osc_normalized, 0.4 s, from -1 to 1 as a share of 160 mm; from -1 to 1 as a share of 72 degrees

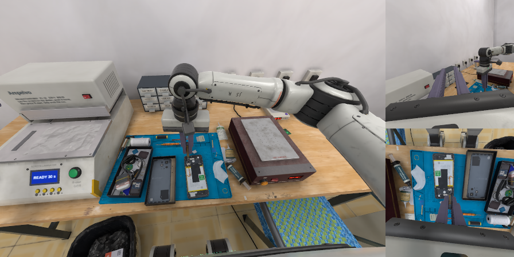R 424 -12 92, 1 0 -100, 11 99 0, 9. L 377 345 354, 73 -68 1, -68 -73 0, 24. Base. Head -5 46. Camera 150 -7 481, 70 -6 -72, -9 -100 0

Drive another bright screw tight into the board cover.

[0.001, -0.005, 0.001, 0.002, 0.004, -0.708, 1.00, 0.000, 0.000, 0.000, 0.000, 0.000, 0.000, 0.62, 0.000, 0.000, 0.000, 0.000, 0.000]
